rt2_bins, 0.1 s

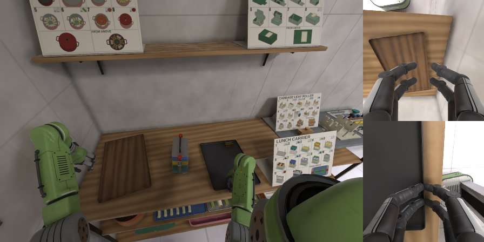R 356 -426 869, 0 0 -100, -98 20 0, 0, tips 19 -5 145, 18 8 146, -18 8 146, -18 -5 146. L 592 289 1110, 17 3 -99, 16 99 6, 27, tips 18 21 147, 18 -21 147, -18 -22 147, -18 22 147. Base. Camera 114 -28 1684, 72 -25 -65, -32 -95 0

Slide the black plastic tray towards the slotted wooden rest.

0 131 127 128 128 128 128 255 128 128 128 128 128 128 128 128 128 128 128 128 128 128 128 128 128 128 200 128 128 128 128 128 128 128 128 128 128 128 128 128 128 128
